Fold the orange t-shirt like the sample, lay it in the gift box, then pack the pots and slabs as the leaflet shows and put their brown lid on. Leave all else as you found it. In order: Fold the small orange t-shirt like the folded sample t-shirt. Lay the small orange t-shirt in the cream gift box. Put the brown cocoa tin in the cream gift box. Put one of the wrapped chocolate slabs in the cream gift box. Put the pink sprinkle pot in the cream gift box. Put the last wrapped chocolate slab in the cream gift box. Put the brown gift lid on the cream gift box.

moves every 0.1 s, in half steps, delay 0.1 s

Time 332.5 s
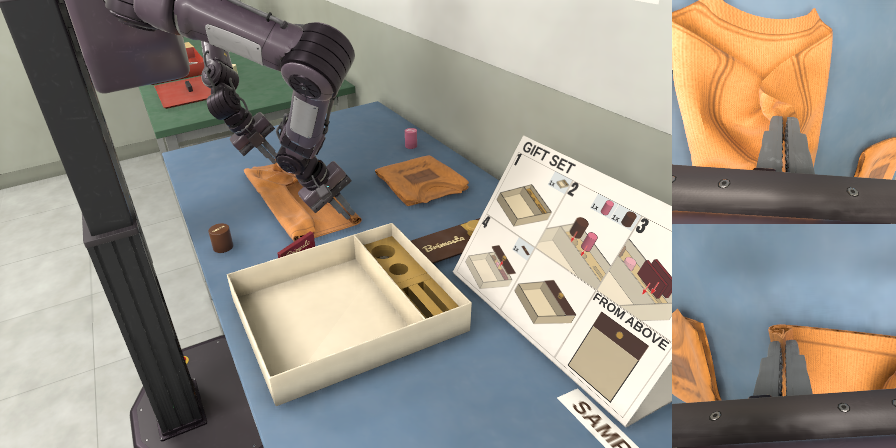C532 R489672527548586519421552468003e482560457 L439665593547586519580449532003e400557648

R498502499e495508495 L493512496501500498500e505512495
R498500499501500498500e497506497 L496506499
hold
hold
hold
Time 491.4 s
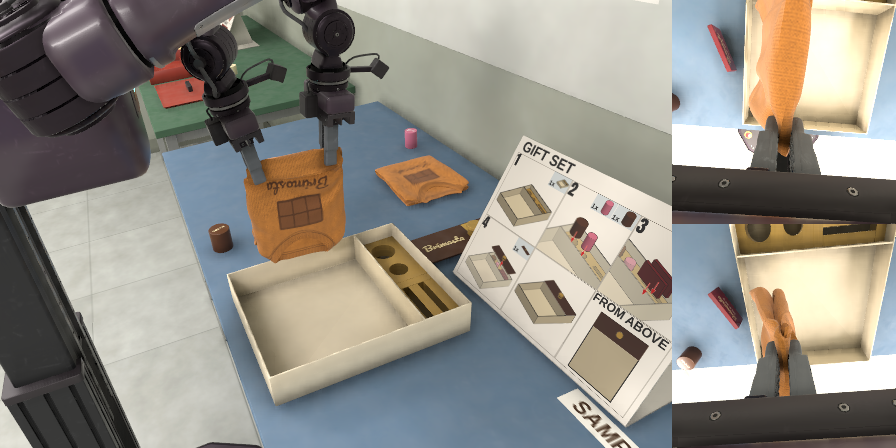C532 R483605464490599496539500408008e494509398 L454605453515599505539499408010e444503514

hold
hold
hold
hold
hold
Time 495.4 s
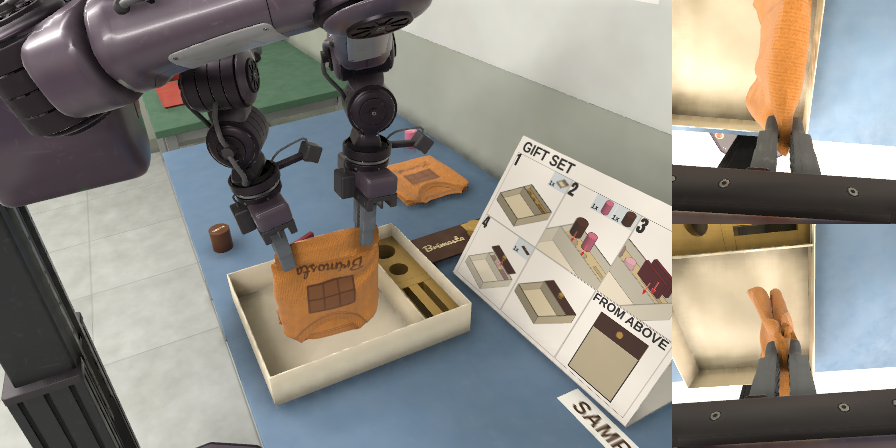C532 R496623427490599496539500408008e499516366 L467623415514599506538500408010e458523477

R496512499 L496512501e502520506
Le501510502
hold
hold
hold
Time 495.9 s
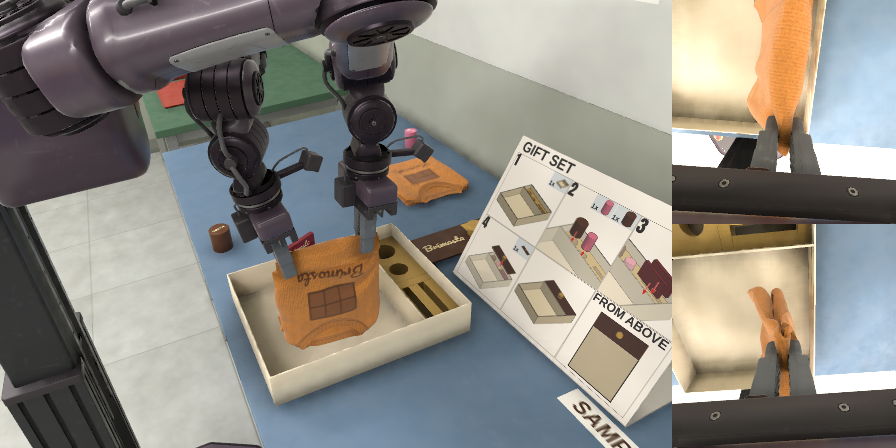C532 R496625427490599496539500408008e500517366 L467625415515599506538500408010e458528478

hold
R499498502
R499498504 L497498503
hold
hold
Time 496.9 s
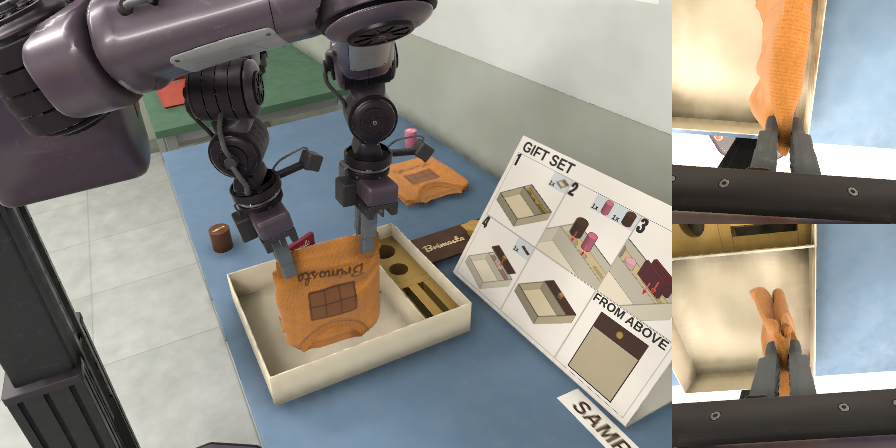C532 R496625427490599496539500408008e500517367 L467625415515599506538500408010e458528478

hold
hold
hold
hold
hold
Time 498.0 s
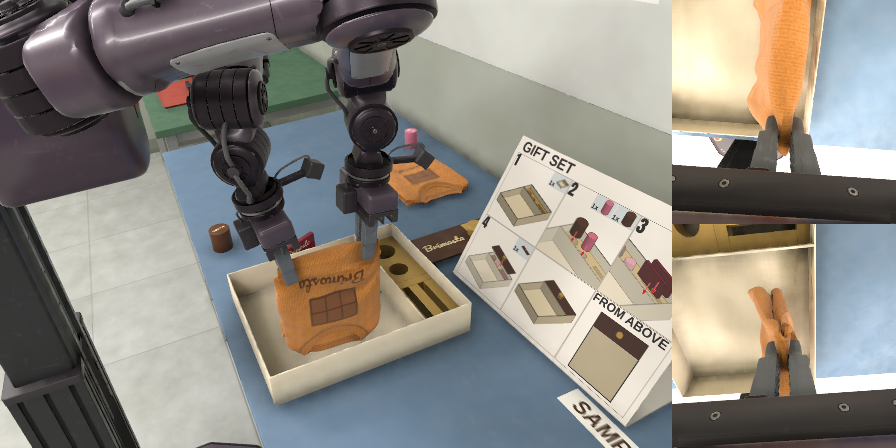C532 R496630426490599496538500407008e500520367 L467630414514599506538500408010e459533477

R494528510499500498500 L494528510
R488526522497500497500 L489524522498500499500
R484520532 L484522532496500499500
R483516534498500499500 L483518534496500499500
R484514533498500499500 L483514534498500499500
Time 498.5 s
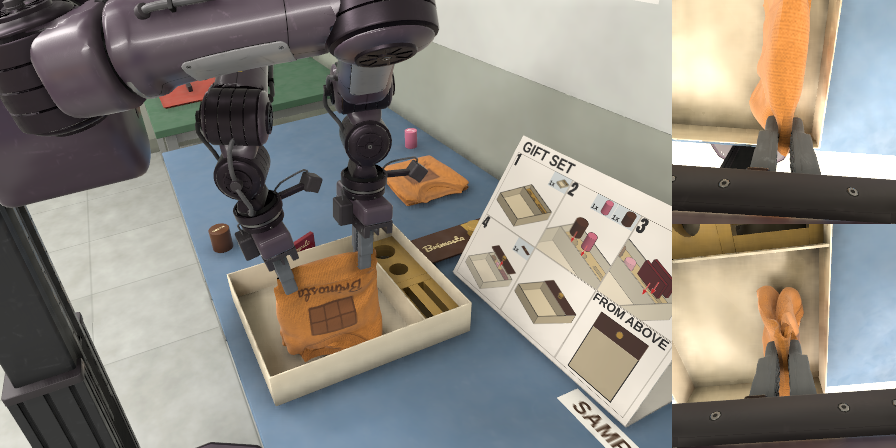C532 R494637432491599494538498407008e501524376 L465637420515599504538498408010e458537483

R484514533496500499500 L484512532498500499500
R484512532495500497500 L484512532496500499500
R484512532 L484514532495500497500
R484514533497500497500 L483514534
R484516533 L482516532496500499500
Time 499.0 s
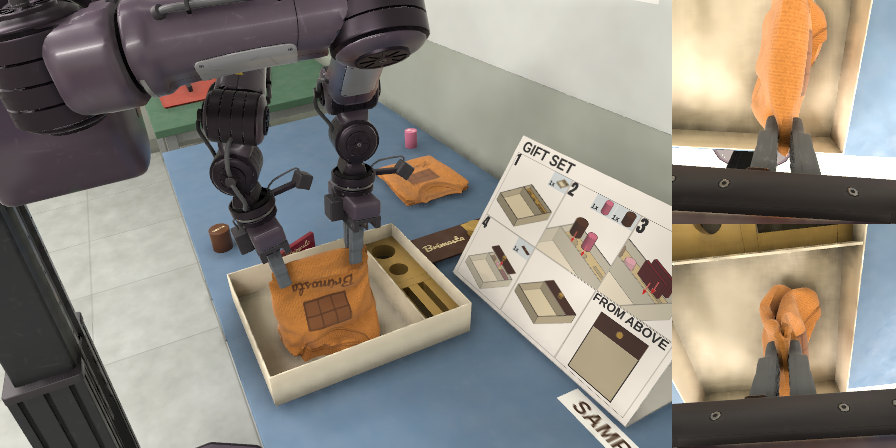C532 R490640440493599491537495407008e501528385 L461640428517599501538495408010e457538491

R486516533496500499500 L484516532496500499500
R486516531495500497500 L486516531495500497500
R485516529495500497500 L485516529495500497500
R485518529 L484518532496498499500
R485520529497498497500 L485520529496500499500
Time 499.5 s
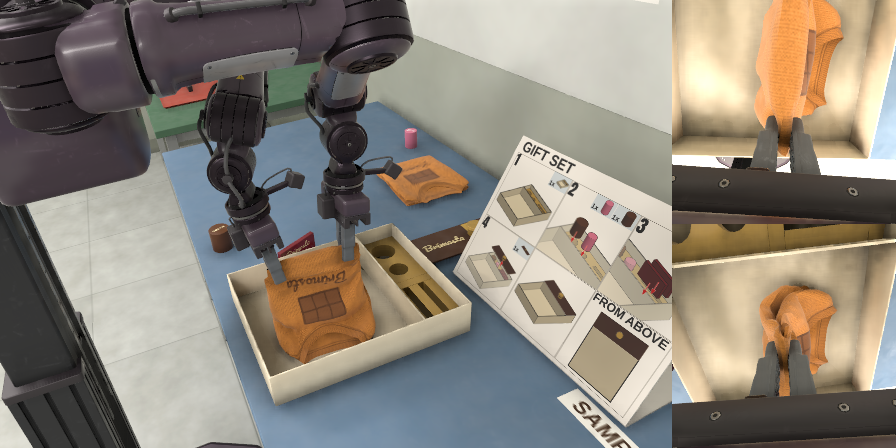C532 R487645449494599487537490408008e498532397 L458645437518598497538490408010e455540501

R487520527495498497500 L487522527495500497500
R487522527495500497500 L487522527
R489522526 L487522527496500499500e486502531
R488524524498500499500e478516541 L486524525496500499500
R488524524495500497500e473518545 L488524522495500497500
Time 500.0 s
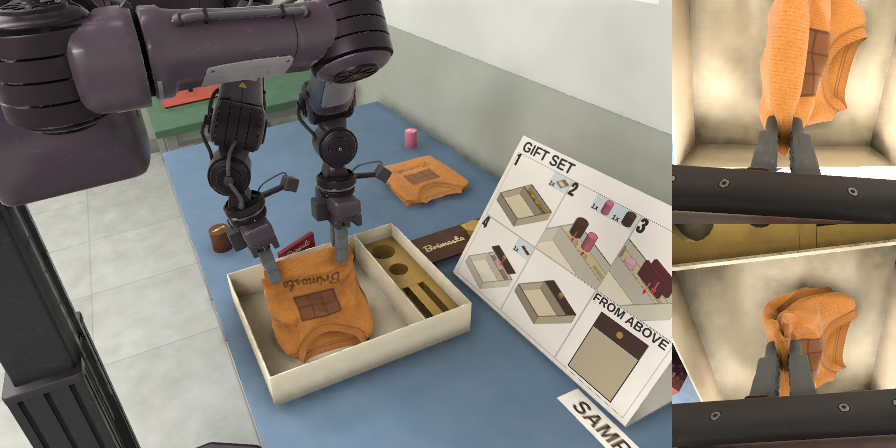C532 R484652457495599484537487408008e494538408 L455652445519598493538486408010e451542510

R490526524495500497500 L488526522e477522536
R488526522 L488526524498500499500e467534545
R489526522498500499500e475534528 L488528524496500499500e462534548
R491528519497500497500e472544527 L489530522e460536544
R491530519497500497500e470540527 L491530519498500499500e459536539
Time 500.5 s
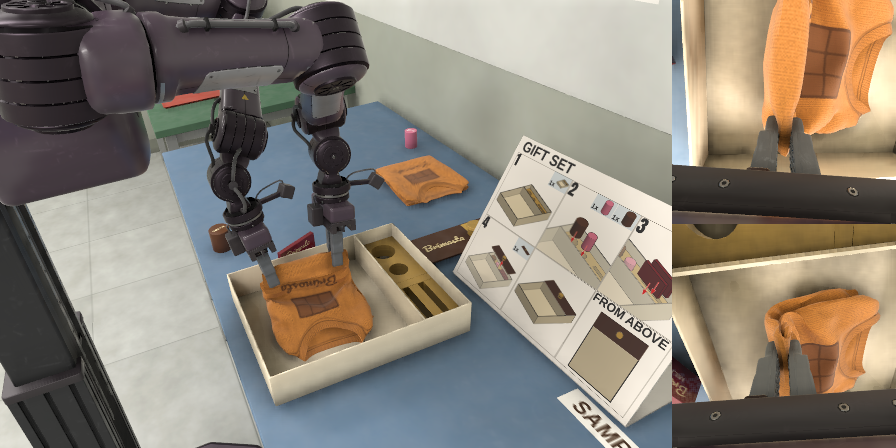C532 R481659463497598480537483409008e487545418 L452659451520597490538483409010e444548520

R490530517e468538526 L490530517e462536534
R492530515e468540519 L492530515498500499500e464536527
R493528510e471536516 L493528510e465534522
R494526508 L494526508e467530517
R497520505 L495520505e474524511
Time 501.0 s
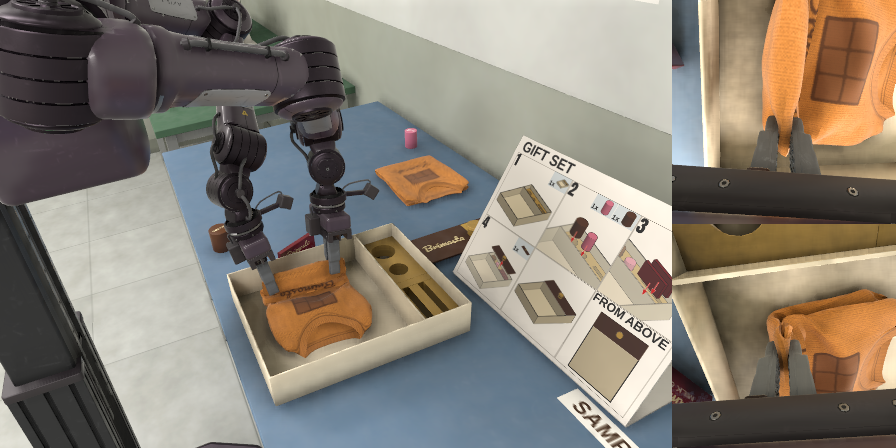C532 R479668468497598479537481409008e480555423 L450668456521597489537481409010e434558529

R498512501 L497514503e481516507
R498506499 Le490508503
hold
hold
hold
hold
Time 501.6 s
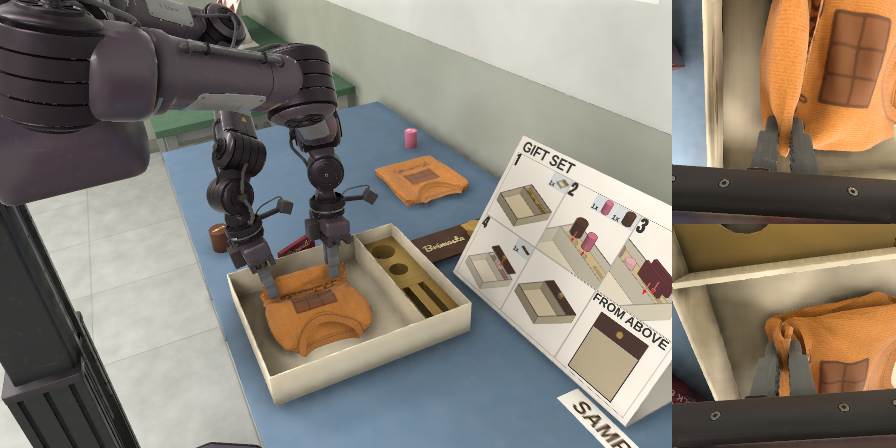C532 R479670469498598479537482409008e477558424 L450670457521597488537481409010e430562531

hold
L499500496
hold
L498500494
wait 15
R501500496498500501510 L498498501500500500510
R500500494498500501518 L498498501500500500516
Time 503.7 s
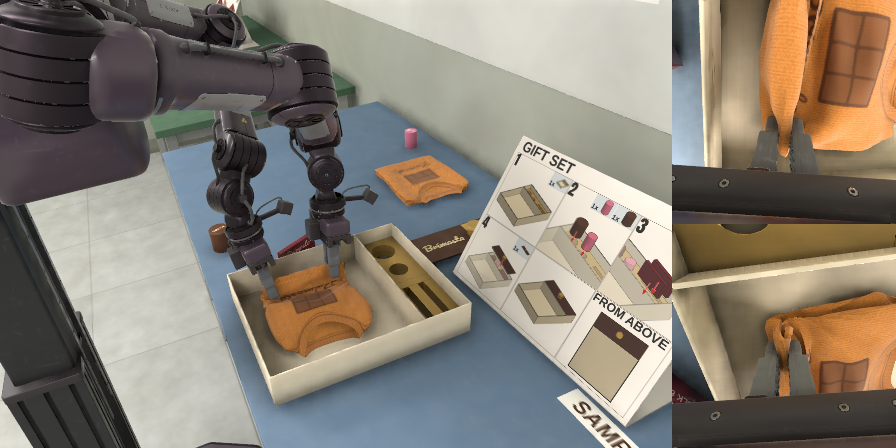C532 R479670469498598479537482409008e477558424 L450670456521597488537481409010e430562530

R499498496 L498498501
R498496499500500500522 L496498501500500500521
R498496501 L497498503
R496496501 L499498502
L500496500
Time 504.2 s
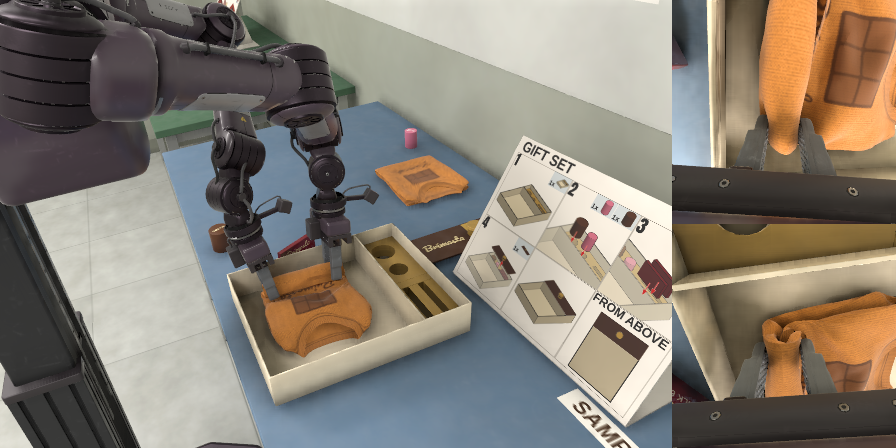C532 R479670469497598478537481409030e477558425 L449670457521597488537481409031e429562531

R498496499 L499496498
R498490499 L498490499
R498484501 L498484501
R497476505 L497476505
R494468508 L496470507
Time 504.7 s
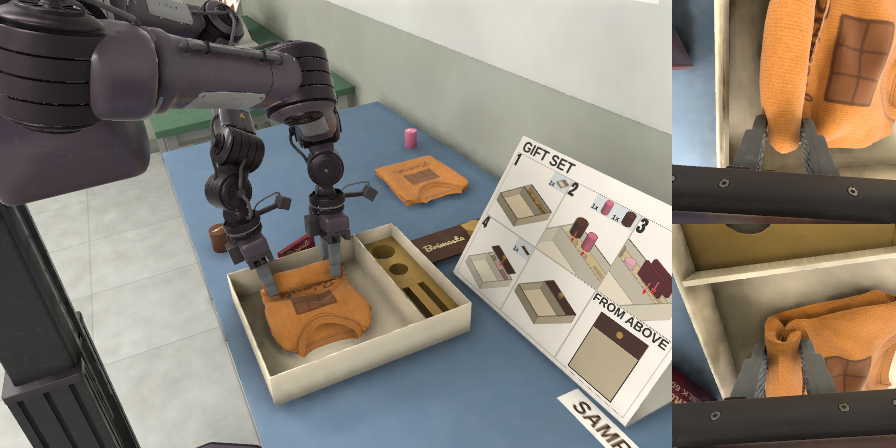C532 R479668470497598478537481409030e477556425 L449668458521597488537481409031e428560533

R493460506 L496462507
R497456503 L495456505
R499452498 L499452498
R502450491 L500452492
R501456489 L503458489
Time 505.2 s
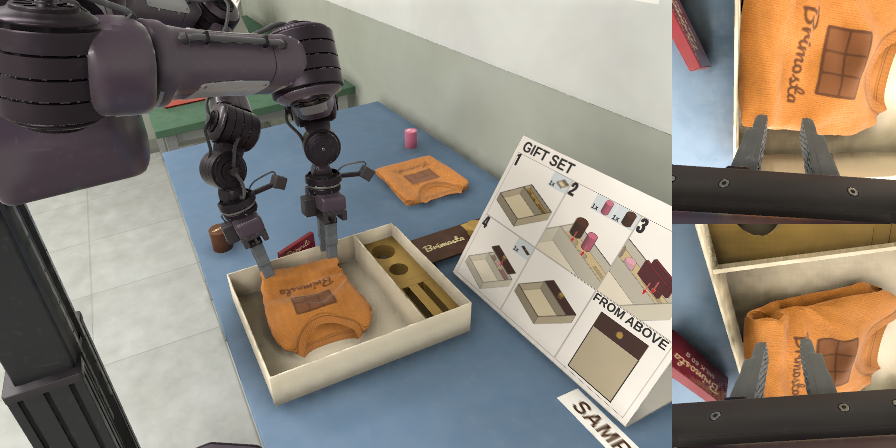C532 R478656472497598478537481409030e482548424 L448656460521597488537481409031e427554536

R501466487 L501466489
R500480492 L500480494
L499494496
hold
hold
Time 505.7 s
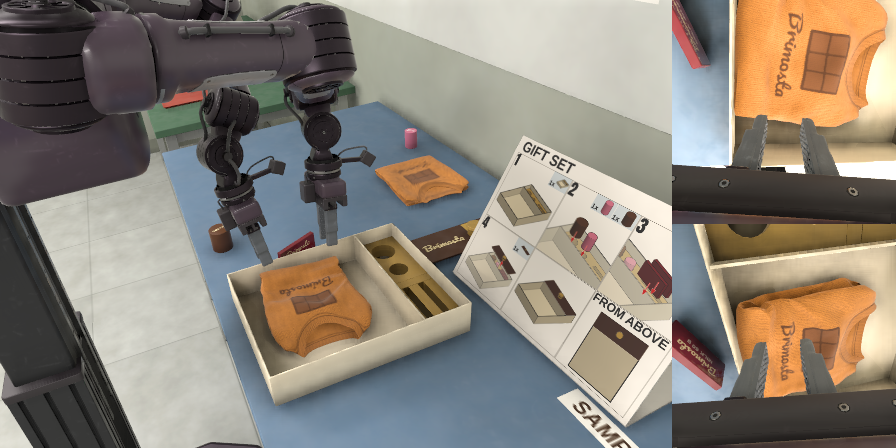C532 R479650470497598479537481409030e484546422 L449650458521597488537481409031e428552536

hold
hold
R498500494
R500500492 L499500496
hold
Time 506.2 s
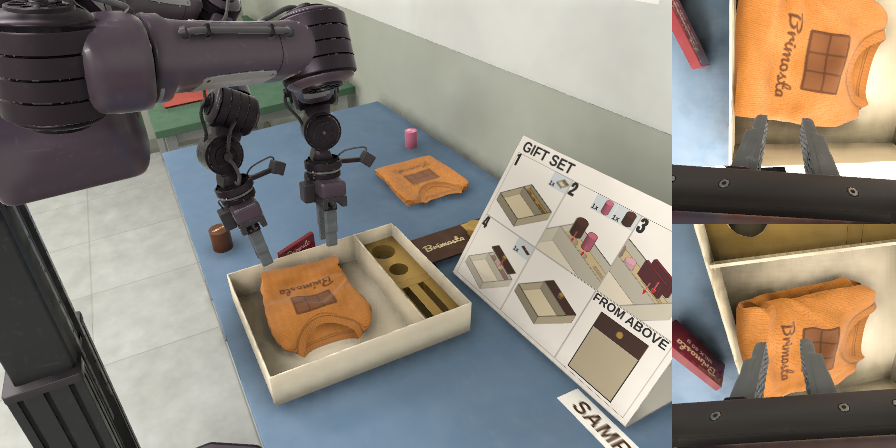C532 R479651470497598478537481409030e484546422 L449651458521597488537481409031e429552536

R499498496
hold
L499498496
R501498496 L498498499
R504496491502500499500 L493496506
R511494487504498499500 L488494516502500501500
R517492481504498499500 L480494526503500503500e486480516
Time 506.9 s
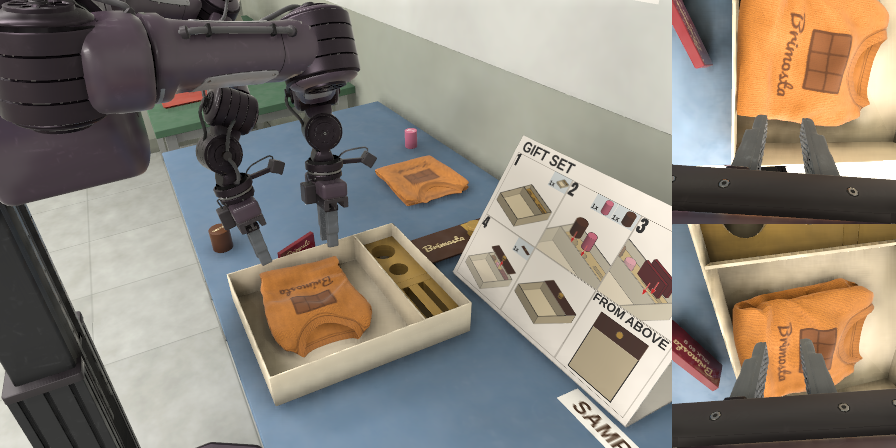C532 R480650469497598479537482409030e486545419 L448650460521597489537482409031e427552537

R524490475506500500500e523478473 L474494532504500505505e481478520
R529488469506500500500 L470494542506500507500
R532486466508500500500 L467494547506502507512
R532488466508500500500 L465494547504502507500
R534490466506500500500 L465496545504500507508
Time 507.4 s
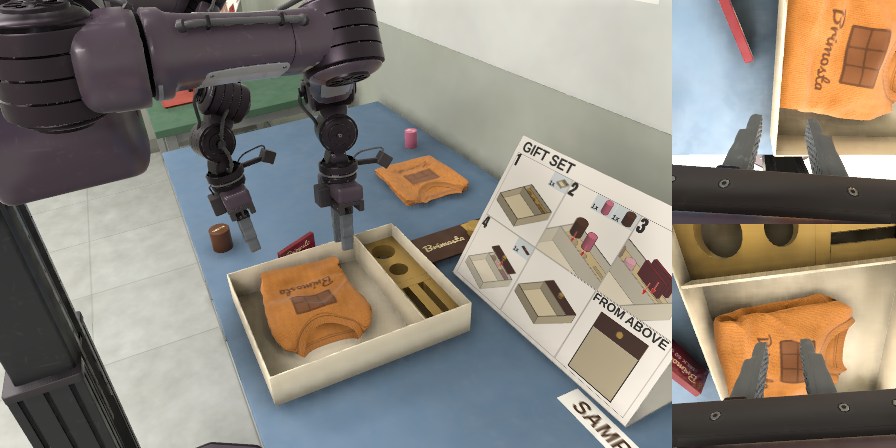C532 R487648462498599485537487408030e492540411 L441649471516598492537487408043e421547543

R534492466506500500500 L465498547506500507500
R534494466508500498500 L465498547506502507506e435500529
R533494464508500498500 L465500547504502505500e427498527
R531496464506500500500 L463500548504500505506e431492521
R533498464506500500500 L464500550504500505500e432490515
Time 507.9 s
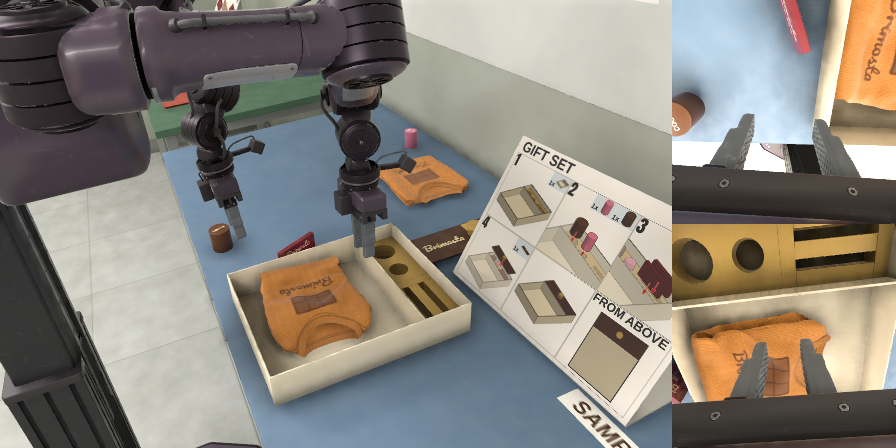C532 R497646452498600492538493408030e499537395 L431648486509599496537493408060e401544552

R534500466506500498500 L465502551504500505506e423490515
R535500463504500499500 L463506552504500505500e420494510
R535498463504500499500 L460508551504500505506e420496504
R533498464506500498500 L462510550502500506500e430490501
R533498464506500498500 L464512550502500506500e445486497
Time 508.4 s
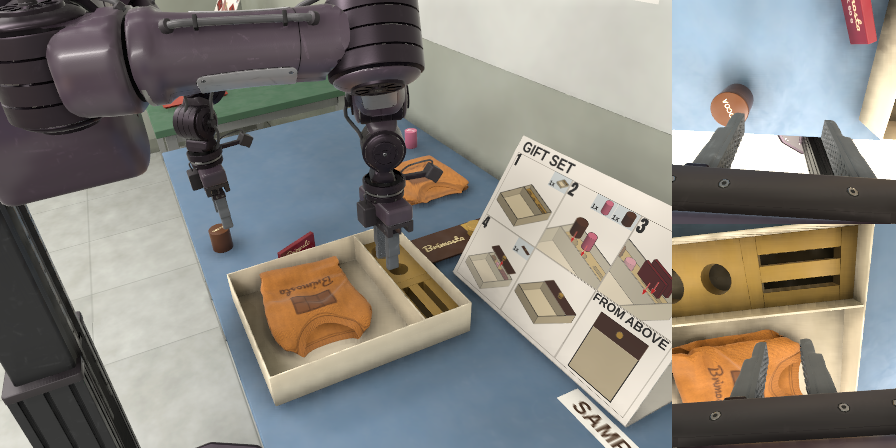C532 R506646444499600496538497407030e501535386 L422650499505600498537497407072e383542554

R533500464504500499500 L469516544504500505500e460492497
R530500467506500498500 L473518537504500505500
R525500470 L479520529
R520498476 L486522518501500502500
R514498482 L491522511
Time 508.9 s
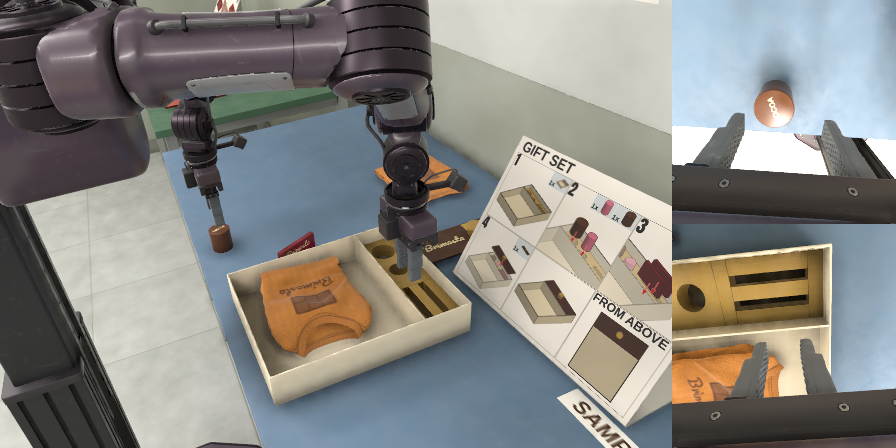C532 R514646435500600500538500407030e502534376 L415655510501600500537500407072e371540553

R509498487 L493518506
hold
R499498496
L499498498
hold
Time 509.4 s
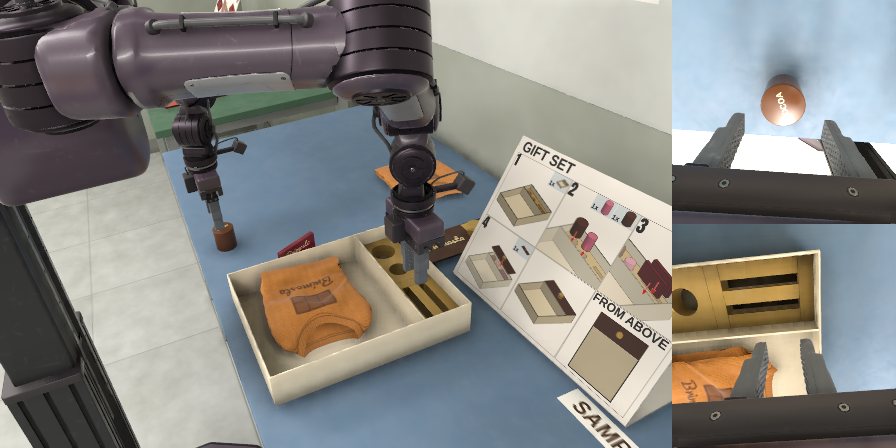C532 R516646433500600500538500407030e502533374 L414658511500600500537500407072e371541553

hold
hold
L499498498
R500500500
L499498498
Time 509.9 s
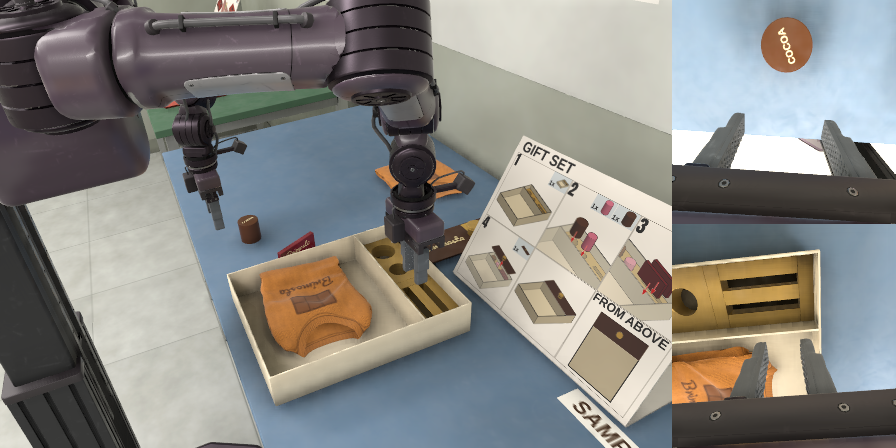C532 R516646434500600500538500407030e502534374 L414658511500600500537500407072e371541553

hold
hold
L504498501
L511498503
L518500505
L523502508
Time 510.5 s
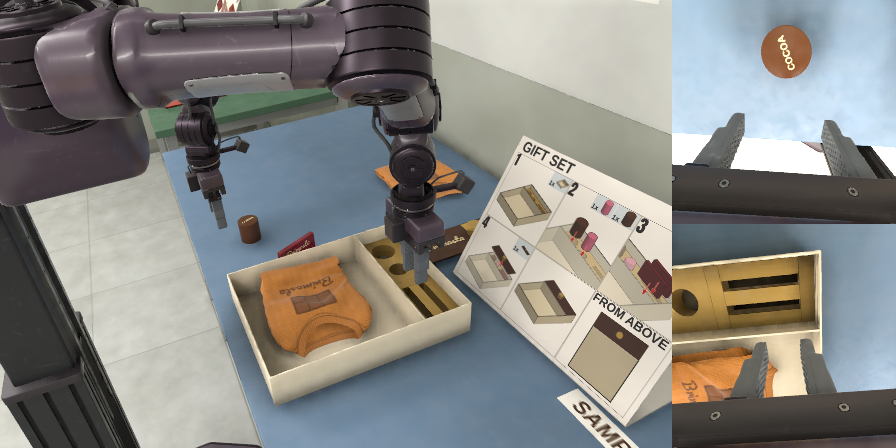C532 R516646434500600500538500407030e502534374 L416658512500600500537500407072e372541553

L526502511
L529504513
R497498497 L528506511
L526506509502498501500
L526510509
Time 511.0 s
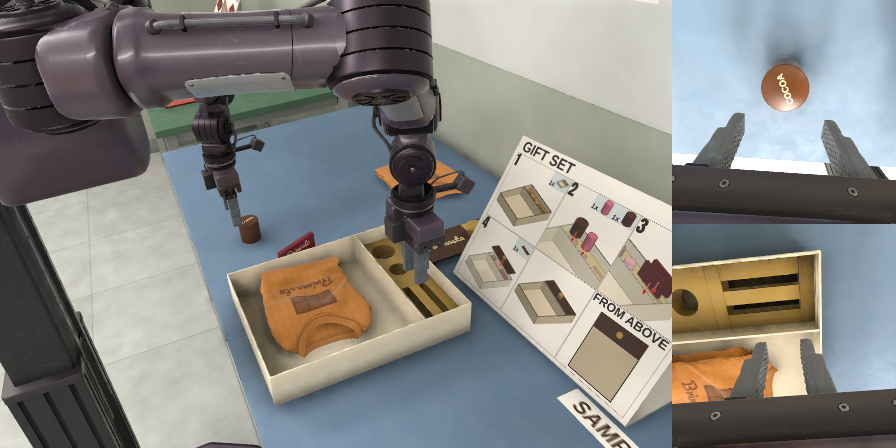C532 R516646434500600500538500407030e502534374 L424660516500600500538501407072e379543554

L524514510500500500496
L519520507
L514524504500500500493
L507524502
L504524501499500498490
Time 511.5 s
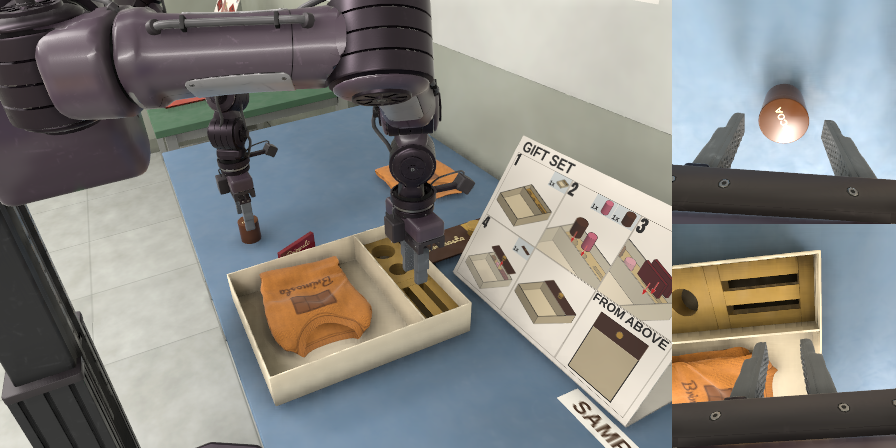C532 R516646434500600500538500407030e502534374 L429665518499600500538501408070e385545553

L500520500
L499512498
L497506497
hold
L499498498
